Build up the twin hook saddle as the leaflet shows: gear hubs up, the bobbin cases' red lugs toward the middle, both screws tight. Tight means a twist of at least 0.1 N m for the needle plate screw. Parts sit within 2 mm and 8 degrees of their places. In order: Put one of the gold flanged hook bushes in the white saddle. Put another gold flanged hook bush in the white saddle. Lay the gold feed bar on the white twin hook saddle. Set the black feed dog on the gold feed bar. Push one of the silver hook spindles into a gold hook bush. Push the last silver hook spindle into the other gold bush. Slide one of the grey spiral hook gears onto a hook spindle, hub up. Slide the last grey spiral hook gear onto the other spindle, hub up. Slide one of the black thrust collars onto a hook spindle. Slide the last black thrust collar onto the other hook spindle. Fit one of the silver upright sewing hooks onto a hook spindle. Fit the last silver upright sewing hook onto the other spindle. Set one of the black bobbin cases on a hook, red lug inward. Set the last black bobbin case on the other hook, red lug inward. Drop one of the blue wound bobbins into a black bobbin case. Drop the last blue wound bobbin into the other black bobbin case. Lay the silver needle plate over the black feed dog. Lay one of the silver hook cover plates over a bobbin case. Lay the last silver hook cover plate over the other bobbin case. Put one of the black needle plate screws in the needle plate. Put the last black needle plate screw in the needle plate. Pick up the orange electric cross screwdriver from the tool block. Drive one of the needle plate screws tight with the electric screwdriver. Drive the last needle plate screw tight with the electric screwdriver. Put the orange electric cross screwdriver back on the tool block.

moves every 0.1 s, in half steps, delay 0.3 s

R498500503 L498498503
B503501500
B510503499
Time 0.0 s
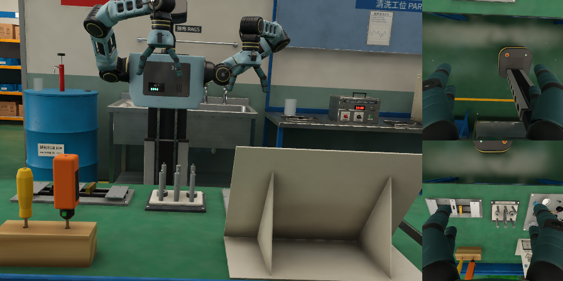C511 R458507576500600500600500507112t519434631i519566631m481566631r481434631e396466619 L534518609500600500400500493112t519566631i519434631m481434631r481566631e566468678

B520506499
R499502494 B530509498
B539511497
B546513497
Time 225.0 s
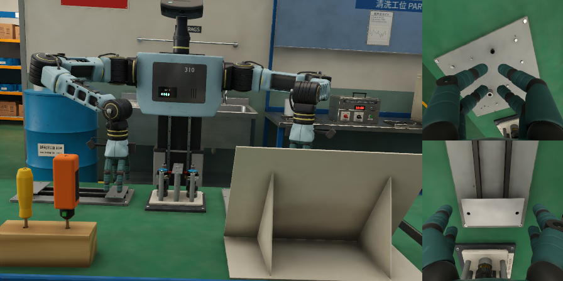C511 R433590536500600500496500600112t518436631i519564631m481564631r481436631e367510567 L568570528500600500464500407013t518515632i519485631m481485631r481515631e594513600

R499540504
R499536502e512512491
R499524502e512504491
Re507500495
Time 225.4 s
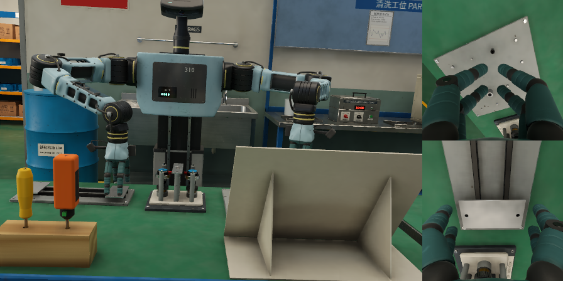C511 R433593536500600500496500600112t518436631i519564631m481564631r481436631e367511567 L568570528500600500464500407013t518515632i519485631m481485631r481515631e594513600

hold
hold
hold
Rt500505500i500495500m500495500r500505500
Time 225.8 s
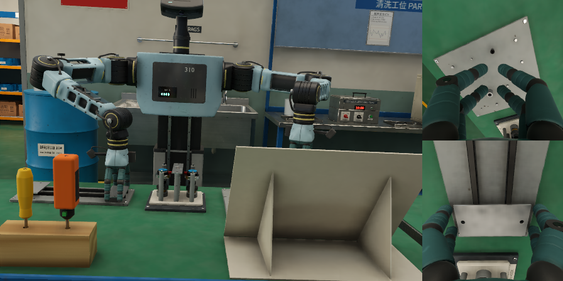C511 R433597536500600500496500600112t518436631i519564631m481564631r481436631e369512566 L568570528500600500464500407013t518515632i519485631m481485631r481515631e594513600

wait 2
Rt500504500i500496500m500496500r500504500
Rt500505500i500496500m500495500r500504500
Rt500501500i500499500m500499500r500501500
Rt500504501i500492502m500492502r500507502
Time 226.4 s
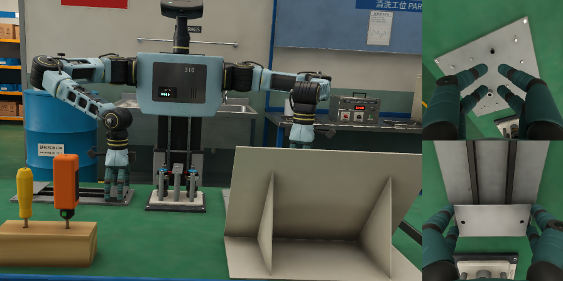C511 R433597536500600500496500600102t518441631i519559631m481559631r481441631e369512566 L568570528500600500464500407013t518515632i519485631m481485631r481515631e594513600

Rt500509502i500484503m500485503r500515503
R499496502t500512502i500480503m500480503r500519503
R499490502t500512502
R499480502
R499466502
R499458502
R499466502
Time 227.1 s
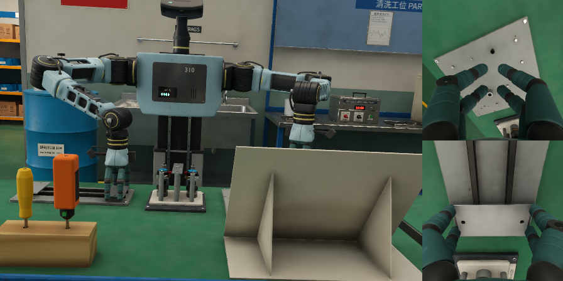C511 R433596536500600500496500600099t518442631i519558631m481558631r481442632e368512566 L568570528500600500464500407013t518515632i519485631m481485631r481515631e594513600

hold
R499492502
hold
hold
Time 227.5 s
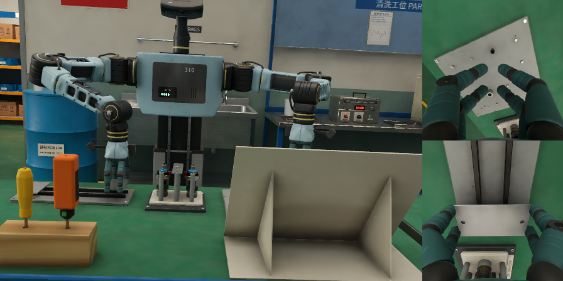C511 R433591536500600500496500600099t518442631i519558631m481558631r481442632e367510567 L568570528500600500464500407013t518515632i519485631m481485631r481515631e594513600

hold
hold
R500498503
hold
R500498503
R500498503
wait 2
R508476503
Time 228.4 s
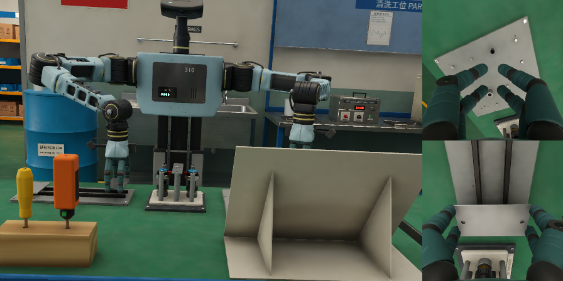C511 R433590536500600500496500600099t518442631i519558631m481558631r481442632e367509567 L568570528500600500464500407013t518515632i519485631m481485631r481515631e594513600

R517450501
R530416501
R541394499
R560384499e540448475
R581392498
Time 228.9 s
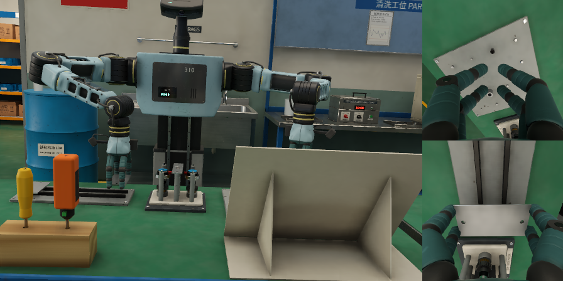C511 R435586536500600500496500600099t518443631i519558631m481558631r481442632e368508567 L568570528500600500464500407013t518515632i519485631m481485631r481515631e594513600

R609422497
R632456494
R646480496
R653492496e642498452
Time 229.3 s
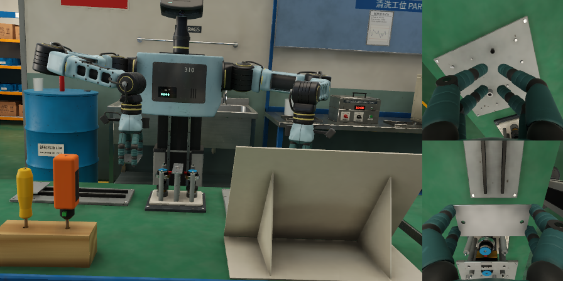C511 R445568535500600500496500600099t518442631i519558631m481558631r481442632e373501563 L568570528500600500464500407013t518515632i519485631m481485631r481515631e594513600

R652494498e643500465
R642498497e641506476
R618508499e617514488
R588524498e591520495
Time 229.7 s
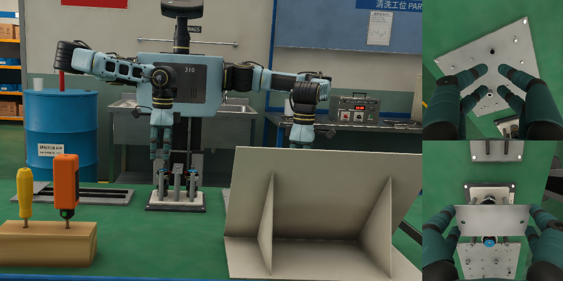C511 R469565534499600501496499600099t518442631i519558631m481558631r481442632e393499554 L568570528500600500464500407013t518515632i519485631m481485631r481515631e594513600

R551540500
R523548500
R504538501
hold
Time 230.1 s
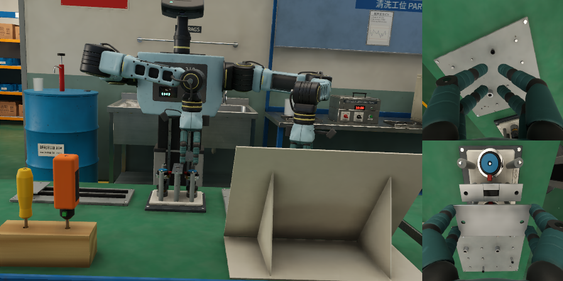C511 R488567534499600501496499600099t518442631i519558631m481558631r481442632e413500551 L568570528500600500464500407013t518515632i519485631m481485631r481515631e594513600

hold
hold
hold
R497502500
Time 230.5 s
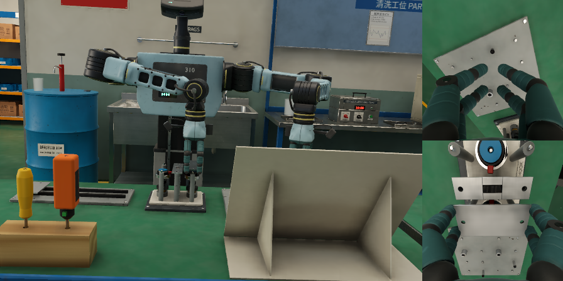C511 R490573534500600500496500600099t518442631i519558631m481558631r481442632e416504551 L568570528500600500464500407013t518515632i519485631m481485631r481515631e594513600

R497504500
R497508500
R499508502
R498508503
R498508503
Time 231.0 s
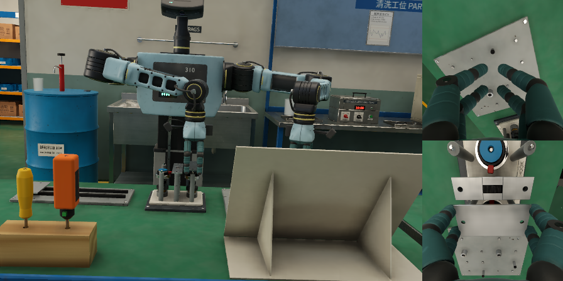C511 R490573533500600500496500600099t518442631i519558631m481558631r481442632e416504551 L568570528500600500464500407013t518515632i519485631m481485631r481515631e594513600

hold
hold
hold
hold
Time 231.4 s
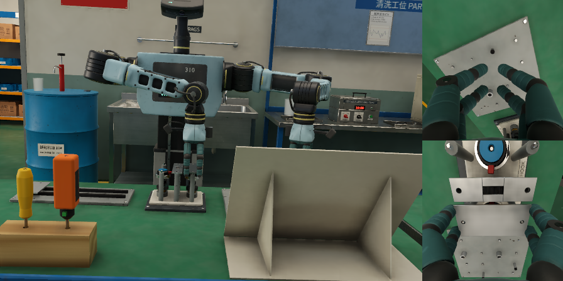C511 R490575533500600500496500600099t518442631i519558631m481558631r481442632e416505551 L568570528500600500464500407013t518515632i519485631m481485631r481515631e594513600

R499500502t500506502i500491502m500491502r500509502
Rt500501500i500501500m500501500r500501500
Rt500498500i500502500m500502500r500498500
Rt500496500i500503500m500503500r500496500
hold
R498498503
Rt500499500m500501500
Ri500501500
Rm500501500
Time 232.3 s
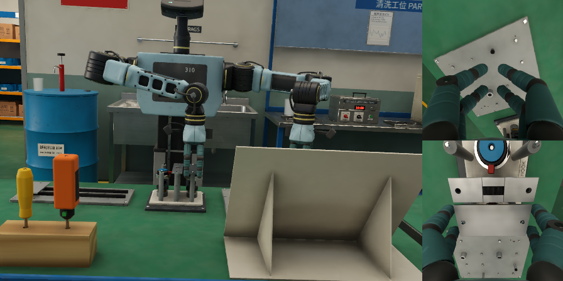C511 R490575533500600500496500600108t518438631i519562631m481562631r481438631e417505551 L568570528500600500464500407013t518515632i519485631m481485631r481515631e594513600

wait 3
R496476502t500498500i500502500m500502500r500498500
R490452503500502500500
R470442502500518500500
R443448504500540500500e450468502
R412468505500566500500e422472505
R387482505500584500500e399476512
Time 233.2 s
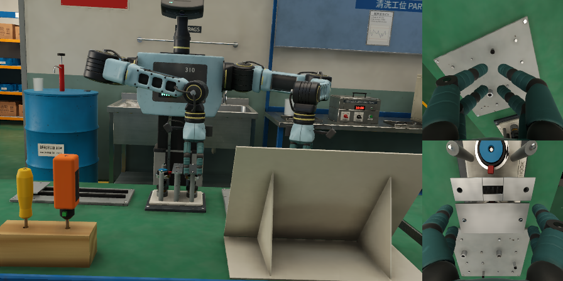C511 R489571533500600500497500600112t518436631i519564631m481564631r481436631e414503551 L568570528500600500464500407013t518515632i519485631m481485631r481515631e594513600

R371494505502594501500e387482520
R368498506502598501500e386490528
R373500506502600501500e394490534
R375500506502600501500e397494541
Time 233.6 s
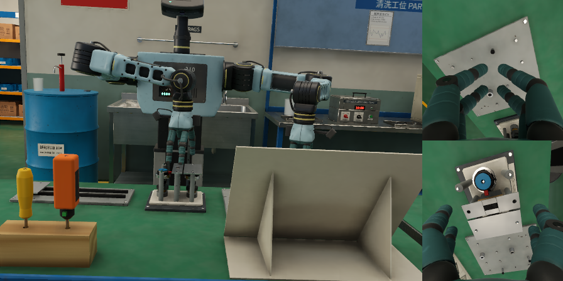C511 R478566534501600499526501597112t518436631i519565631m481565631r481436631e404499552 L568570528500600500464500407013t518515632i519485631m481485631r481515631e594513600

R370502507503600500500e394498551
R360506507503598500500e389504563
R354518507502598501500e393510571
R354530507502596501500e402518576
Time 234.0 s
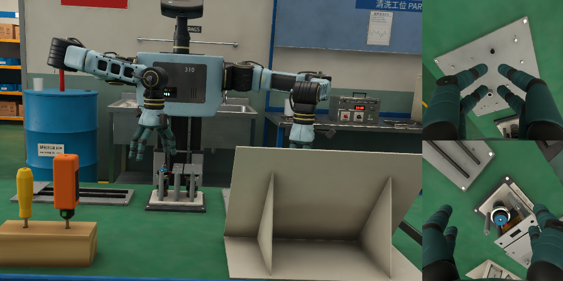C511 R455565534501600499578500563112t518436631i519565631m481565631r481436631e380497559 L568570528500600500464500407013t518515632i519485631m481485631r481515631e594513600

R363538506502598501500e416524574
R373540506502598501500e427526573
R375542506502600501500e437526573
R373544506502600501500
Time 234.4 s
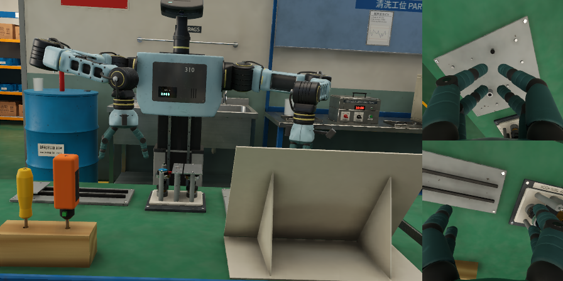C511 R435568535501600499598499519112t518436631i519565631m481565631r481436631e367498569 L568570528500600500464500407013t518515632i519485631m481485631r481515631e594513600

R368546506502600501500
R367546507502600501500
R367546507500600503500
R367546507500600503500
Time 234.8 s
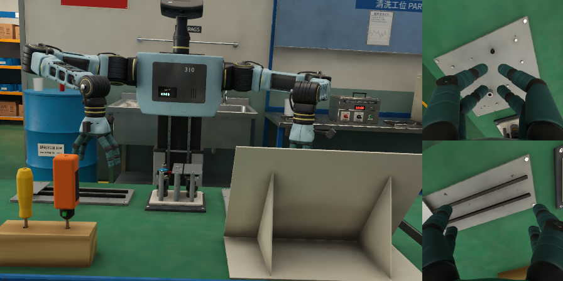C511 R414575535501600500593499463112t518436631i519565631m481565631r481436631e355502582 L568570528500600500464500407013t518515632i519485631m481485631r481515631e594513600

R368544506499598502500
R373544506499594502500
R389538504499582502500
R412530505500566503500
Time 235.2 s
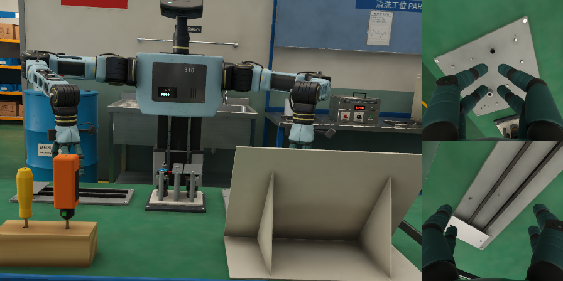C511 R389583536501600500552500415112t518436631i519565631m481565631r481436631e346509598 L568570528500600500464500407013t518515632i519485631m481485631r481515631e594513600

R443518504502542501500
hold
hold
hold
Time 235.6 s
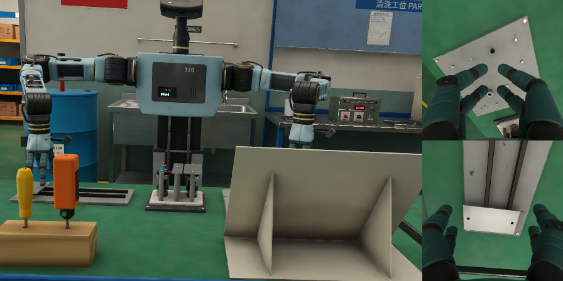C511 R372589536500600500509500400112t518436631i519565631m481565631r481436631e344511604 L568570528500600500464500407013t518515632i519485631m481485631r481515631e594513600

R500498503499500502500
hold
hold
hold
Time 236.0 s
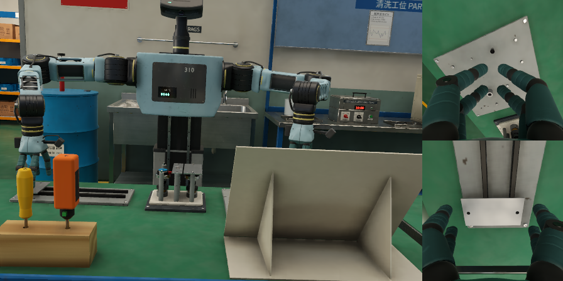C511 R369590536500600501504500400112t518436631i519565631m481565631r481436631e344511604 L568570528500600500464500407013t518515632i519485631m481485631r481515631e594513600

hold
R502500501
R503498500
hold
R502498501
hold
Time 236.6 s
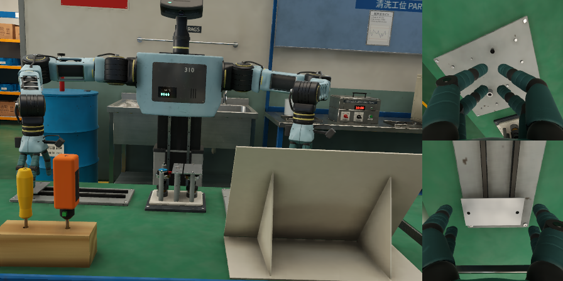C511 R370590536500600500504500400112t518436631i519565631m481565631r481436631e344511605 L568570528500600500464500407013t518515632i519485631m481485631r481515631e594513600

hold
R500516503
R500532503500498500500
R500542503
R500536503
R498524503
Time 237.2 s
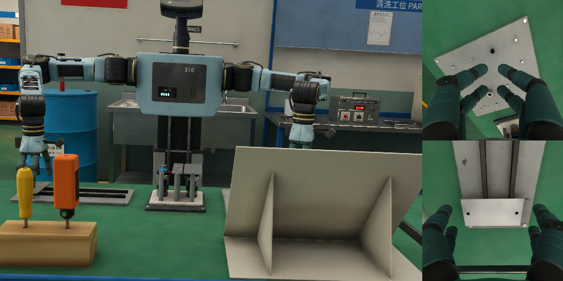C511 R370590536500600500504500400112t518436631i519565631m481565631r481436631e344511604 L568570528500600500464500407013t518515632i519485631m481485631r481515631e594513600

hold
hold
hold
hold
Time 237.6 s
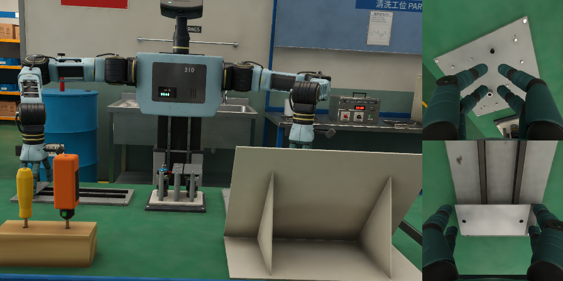C511 R370597536500600500504500400112t518436631i519565631m481565631r481436631e345511602 L568570528500600500464500407013t518515632i519485631m481485631r481515631e594513600

Rt500505500i500495500m500495500r500504500
hold
Rt500505500m500495500r500504500
Rt500504500i500496500m500496500r500504500
Rt500505500i500495500m500495500r500504500
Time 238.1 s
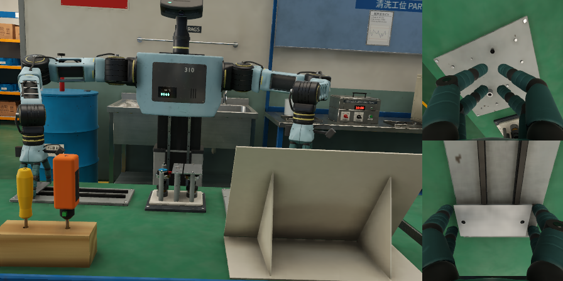C511 R370597536500600500504500400108t518438631i519563631m481563631r481437632e345511602 L568570528500600500464500407013t518515632i519485631m481485631r481515631e594513600

Rt500499500i500501500m500501500
Rt500503501i500495501m500495501r500504501
Rt500508502i500488503m500487503r500511503
Rt500513502i500480503m500480503r500518503
Rm500480503r500518503
R502494501t500512502
R502486501
R502474501
R500460503
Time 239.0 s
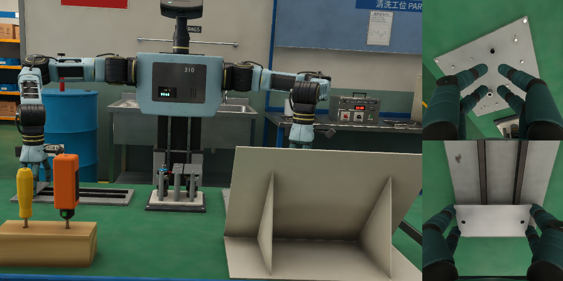C511 R370597536500600500504500400099t518443631i519558631m481558631r481443632e345511602 L568570528500600500464500407013t518515632i519485631m481485631r481515631e594513600

R500460503
R500472503
R500486503
hold
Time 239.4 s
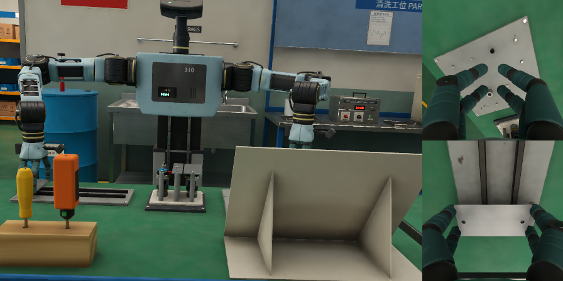C511 R370593536500600500504500400099t518443631i519558631m481558631r481443632e344511604 L568570528500600500464500407013t518515632i519485631m481485631r481515631e594513600

hold
hold
R523490500
R548480500e503492480
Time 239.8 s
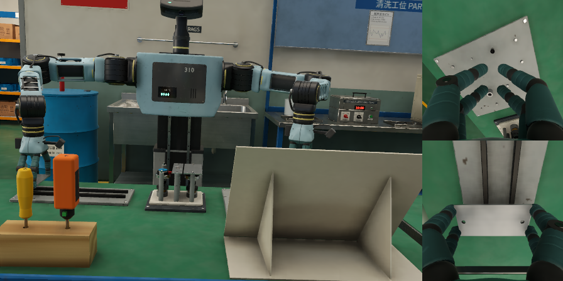C511 R370591536500600500504500400099t518443631i519558631m481558631r481443632e344511604 L568570528500600500464500407013t518515632i519485631m481485631r481515631e594513600

R585468498e509486463
R612460497e513482451
R632454497e524478435
R643450496e531472422
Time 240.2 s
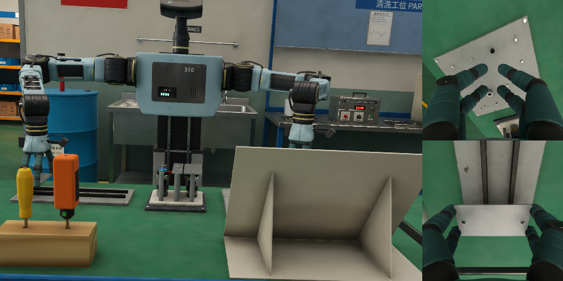C511 R374589536500600500504500400099t518443631i519558631m481558631r481443632e345511603 L568570528500600500464500407013t518515632i519485631m481485631r481515631e594513600

R649446495
R651446496
R652444498
R652446498
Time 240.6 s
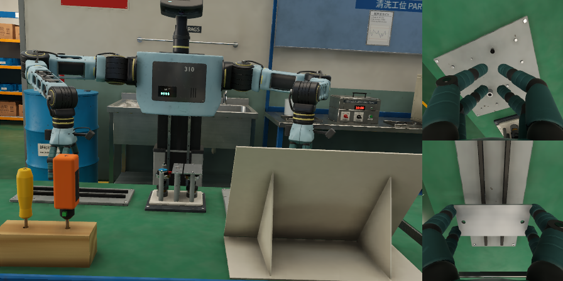C511 R395582535499600500504500400099t518443631i519558631m481558631r481443632e348507594 L568570528500600500464500407013t518515632i519485631m481485631r481515631e594513600

R652446498
R652448498e596466408
R655452497e608468412
R655460497e613470421
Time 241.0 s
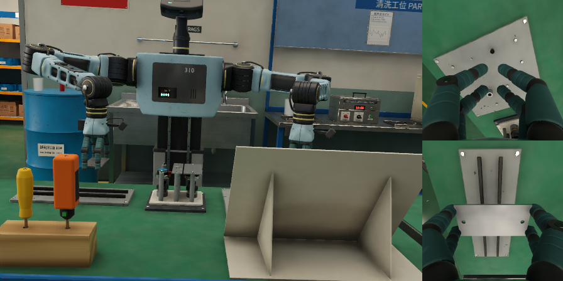C511 R423572534499600500504500400099t518443631i519558631m481558631r481443632e361501574 L568570528500600500464500407013t518515632i519485631m481485631r481515631e594514600

R655472497e623482429
R648484497e624492440
R626502498e607502455
R597520500
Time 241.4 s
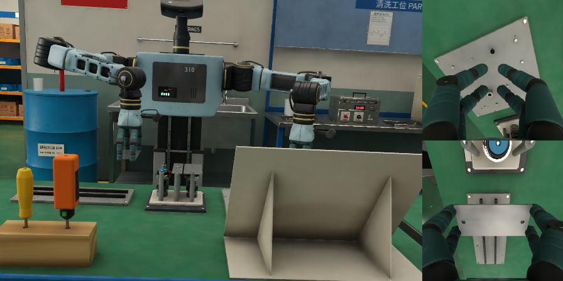C511 R445566533499600500504500400099t518443631i519558631m481558631r481443632e374497563 L568570528500600500464500407013t518515632i519485631m481485631r481515631e594513600

R558538500
R524546501
R504536501
R499520502
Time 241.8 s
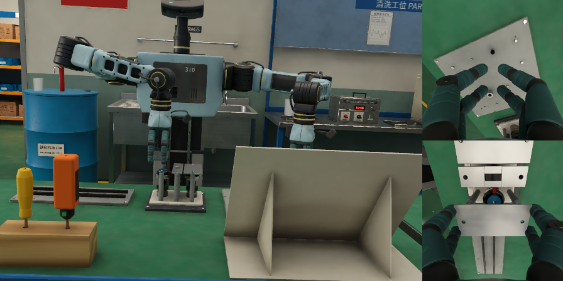C511 R466567533499600501504501400099t518443631i519558631m481558631r481443632e393496555 L568570528500600500464500407013t518515632i519485631m481485631r481515631e594513600

hold
hold
hold
hold
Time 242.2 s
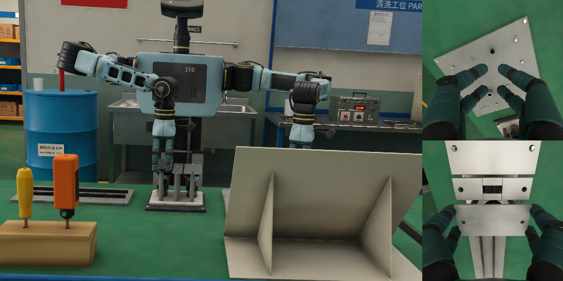C511 R468572533500600500504500400099t518443631i519558631m481558631r481443632e396499553 L568570528500600500464500407013t518515632i519485631m481485631r481515631e594513600

hold
hold
R494498501
hold
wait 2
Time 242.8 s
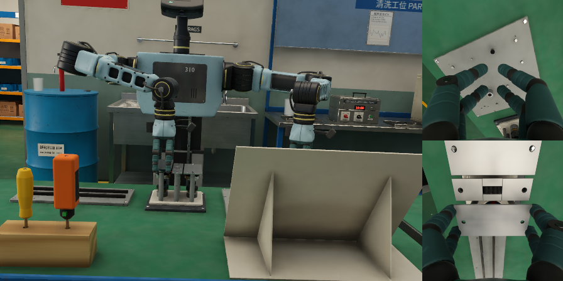C511 R468573533500600500504500400099t518443631i519558631m481558631r481443632e396499553 L568570528500600500464500407013t518515632i519485631m481485631r481515631e594513600

R498498503
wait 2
R500502503
R500504503
R500508503
R499508502
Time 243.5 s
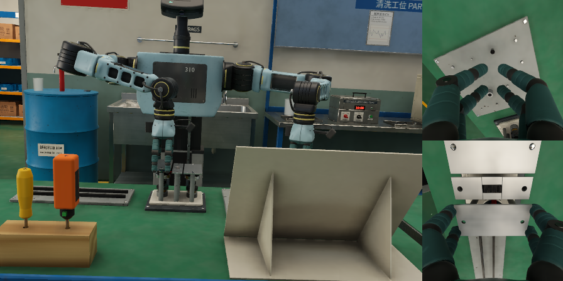C511 R467573533500600500504500400099t518443631i519558631m481558631r481443632e396499553 L568570528500600500464500407013t518515632i519485631m481485631r481515631e594513600

R498510503
R498510503
hold
hold
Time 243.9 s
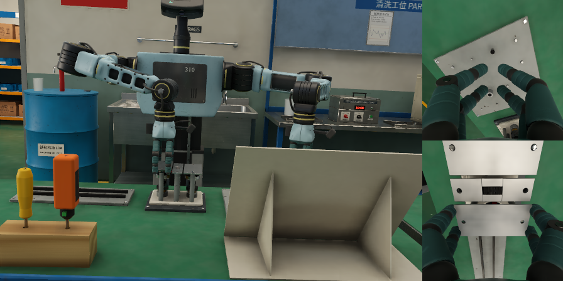C511 R468574533500600500504500400099t518443631i519558631m481558631r481443632e396500553 L568570528500600500464500407013t518515632i519485631m481485631r481515631e594513600

hold
Rt500509501i500486502m500486502r500513502
Rt500503501i500495501m500495501r500504501
Rt500499500i500501500m500501500r500499500
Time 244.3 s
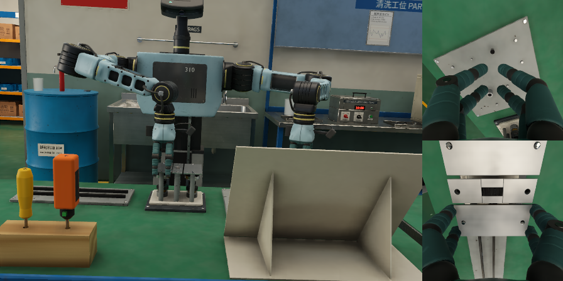C511 R467575533500600500505500400099t518443631i519558631m481558631r481443632e396501553 L568570528500600500464500407013t518515632i519485631m481485631r481515631e594513600

Rt500497500i500503500m500503500r500497500
Rt500497500r500497500
hold
R499500502t500498500r500500501
Rm500501500r500499500
Rt500499500i500501500
Rr500499499
Rr500499499
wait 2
Lt500502501i500497501m500497501r500502501
Lt500514504i500485504m500485504r500515504
